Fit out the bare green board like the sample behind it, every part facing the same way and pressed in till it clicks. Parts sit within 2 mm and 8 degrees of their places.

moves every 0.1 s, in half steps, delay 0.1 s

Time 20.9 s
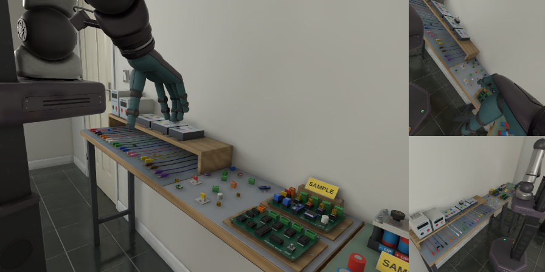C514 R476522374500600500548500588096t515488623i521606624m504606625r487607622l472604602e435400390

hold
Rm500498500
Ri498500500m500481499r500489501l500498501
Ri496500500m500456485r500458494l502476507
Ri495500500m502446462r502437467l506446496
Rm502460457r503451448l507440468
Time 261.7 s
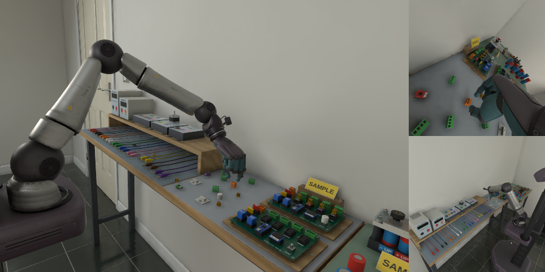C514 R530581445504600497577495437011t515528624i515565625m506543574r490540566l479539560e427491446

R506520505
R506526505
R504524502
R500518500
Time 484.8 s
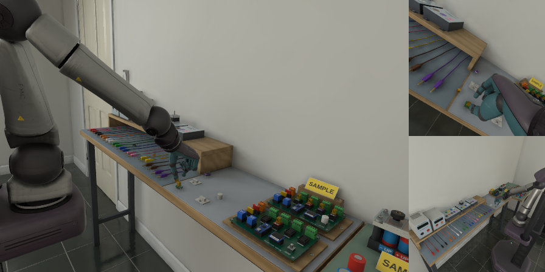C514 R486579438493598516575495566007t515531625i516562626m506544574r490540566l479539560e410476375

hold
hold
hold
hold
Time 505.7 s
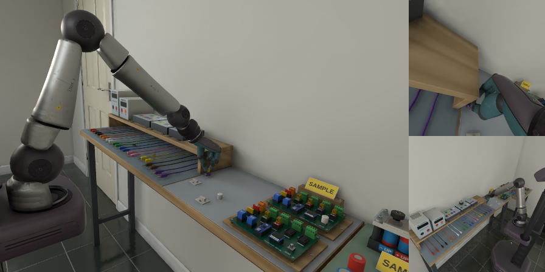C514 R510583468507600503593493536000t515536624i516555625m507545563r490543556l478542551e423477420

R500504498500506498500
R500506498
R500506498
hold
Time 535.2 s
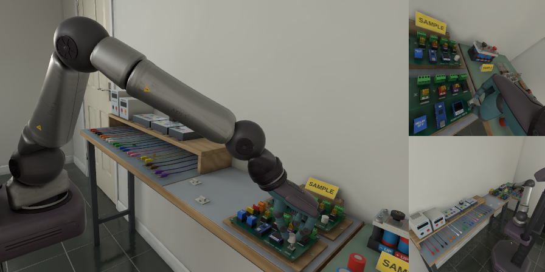C514 R552579365504600500600496491004t515532624i516558625m507545563r490543556l478542551e443489374

hold
hold
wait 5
R500500502496500500500
R502500502492500499500
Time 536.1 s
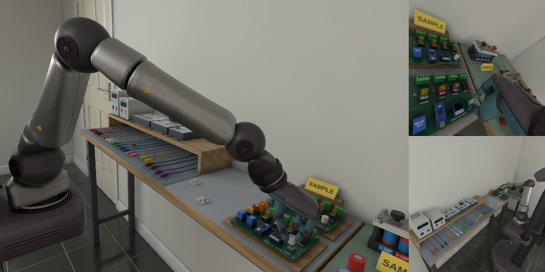C514 R552579365504600500600496491004t515532624i516558625m507545563r490543556l478542551e444489374

R502502502
R500504502
R498506500
R498506500
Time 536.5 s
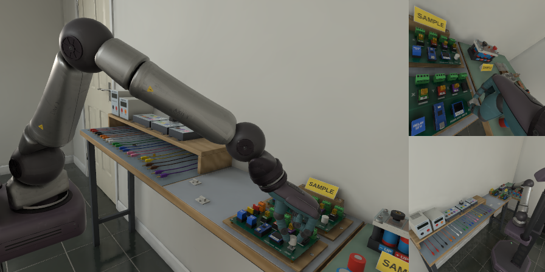C514 R553580365505600497600495491004t515532624i516558625m507545563r490543556l478542551e445489376

R498506500
R498506500
hold
R498504500
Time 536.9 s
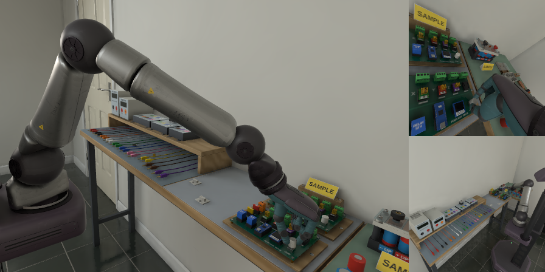C514 R553581365504600497600495491004t515532624i516558625m507545563r490543556l478542551e445489376

R498504500
hold
R496502502
hold
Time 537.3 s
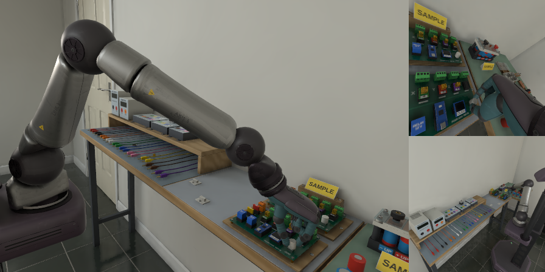C514 R553582365505600497600495491004t515532624i516557625m507545563r490543556l478542551e446490376

hold
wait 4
R498500500t500508498i501492498
R498498500t500501500i500499500
Rt500498500i500502500
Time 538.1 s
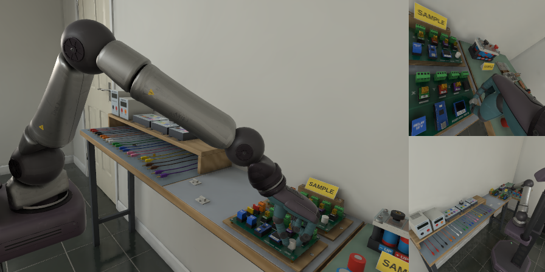C514 R553582365505600497599495491004t515532624i516558625m507545563r490543556l478542551e445490376

Rt500497500i500503500
hold
hold
Rt500501500i499502500m500500503r500500503l500498503
R498496500t500501500i499502499m500500505r500499504l500499503
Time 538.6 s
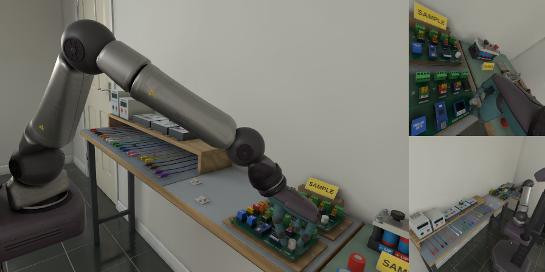C514 R553582365504600497600495491009t515529624i516561626m507545563r490543556l478542551e445490376

R498488500i500502500m500497506r500498507l501498506
R498478502m499499506l500500504
R498474502i500501500m499500505r500501503l500500503
R498476500t500504500i500495500m500501505r500499503l501499503
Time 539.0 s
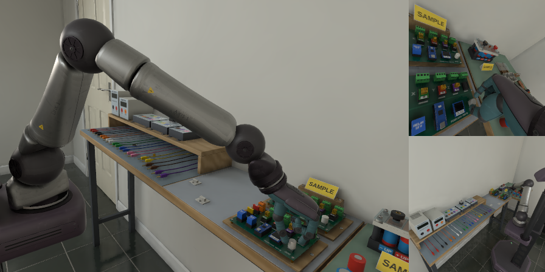C514 R553580365505600497600495491008t515530624i516564626m506543570r490541563l478540557e445489376

R498484500502498502500r500499503
R498490498504498502500i500495500
R500496498506498503500t500503500i501494500
Rt500503500i501495500
